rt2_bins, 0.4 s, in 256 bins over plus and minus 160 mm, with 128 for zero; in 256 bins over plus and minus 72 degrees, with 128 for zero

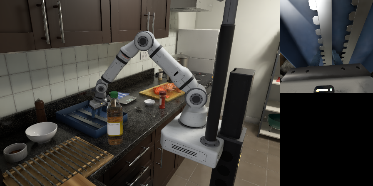R 638 193 935, 31 -1 -95, 3 100 0, 39. Base. Camera -236 997 1498, 52 -79 -33, -83 -56 2

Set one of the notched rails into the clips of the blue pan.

0 127 120 148 128 128 128 171 128 128 128
